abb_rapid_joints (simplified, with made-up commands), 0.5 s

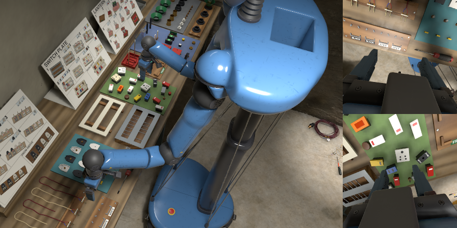R joints 10 3 103 0 -105 6, 444 -280 152, 0 1 -100, -27 -96 -1, 54. L joints 37 10 104 0 -114 -36, 405 456 212, 0 0 -100, 0 -100 0, 94. Torso joints 845. Base. Camera 84 985 1508, 9 -61 -79, -95 -28 11
T_ROB_R: MoveAbsJ [10.2,2.6,102.6,0.4,-105.2,5.8], v10, fine, tool0;
T_ROB_R: g_MoveTo 54.0;
T_ROB_L: MoveAbsJ [36.6,10.0,104.3,0.1,-114.2,-36.4], v10, fine, tool0;
T_ROB_L: g_MoveTo 94.0;
Set_torso [845.0];
Set_base [0.0,0.0,0.0];

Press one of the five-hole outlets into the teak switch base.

T_ROB_R: MoveAbsJ [11.2,2.5,102.3,-0.1,-104.7,4.8], v20, fine, tool0;
Set_base [0.1,0.2,0.0];
